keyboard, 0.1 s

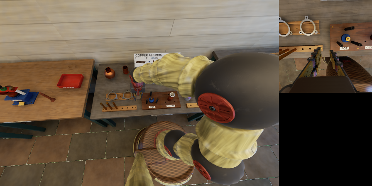R -9 692 331, 1 100 1, 100 -1 7, 29. Base. Camera 872, 0 88 47, 100 0 0

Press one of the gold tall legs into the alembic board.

> a21 r6 s4
